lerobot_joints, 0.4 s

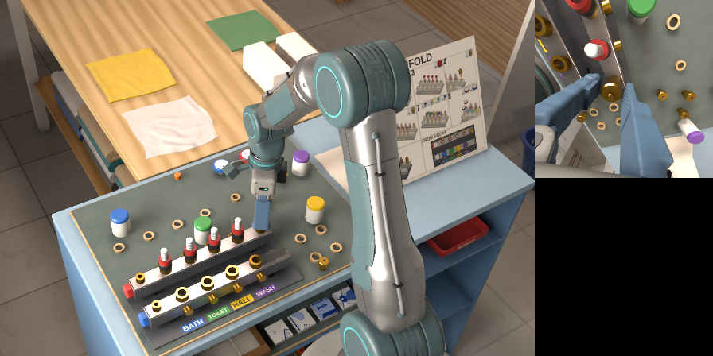R joints 6 23 119 0 38 117, 485 -46 99, -1 0 -100, 83 -55 -1, 36. Torso joints 214. Base. Camera -330 502 1172, 59 -40 -70, -52 -85 5
{"j1.pos": 5.8, "j2.pos": 22.7, "j3.pos": 119.1, "j4.pos": 0.1, "j5.pos": 38.5, "j6.pos": 117.5, "grip.pos": 40, "t1.pos": 213.5, "forward.pos": 0.0, "left.pos": 0.0, "turn_left.pos": 0.0}

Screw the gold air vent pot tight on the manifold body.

{"j1.pos": 3.9, "j2.pos": 22.9, "j3.pos": 118.7, "j4.pos": -0.1, "j5.pos": 38.7, "j6.pos": 68.9, "grip.pos": 40, "t1.pos": 213.5, "forward.pos": 0.2, "left.pos": 0.2, "turn_left.pos": 0.0}
